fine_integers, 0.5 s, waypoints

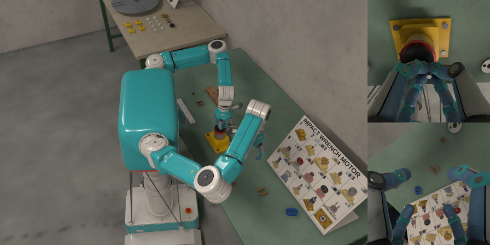R 397 -302 334, 0 0 -100, 83 56 0, 65, tips 0 -39 123, 39 0 123, 0 39 123, -39 0 123. L 353 10 138, -1 -1 -100, 89 -47 -1, 3, tips 0 8 123, 7 0 123, 0 -9 123, -9 0 123. Base. Camera 105 -1058 1329, 4 68 -73, 100 -7 -2
39735,-30212,33366,-14679,-27749,-2,6517,0,-3912,12272,3938,0,12279,0,3945,12303,-3943,0,12294,35283,1005,13795,-26887,-16244,171,315,0,770,12262,734,0,12285,0,-885,12295,-931,0,12286,0,0,0

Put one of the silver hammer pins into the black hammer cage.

39748,-30232,33349,-14679,-27748,-1,6511,0,-3928,12273,3897,0,12283,0,3954,12308,-3888,0,12301,35290,1010,13717,-26883,-16243,170,1592,0,1659,12294,1612,0,12302,0,-1712,12310,-1770,0,12314,-1,0,1
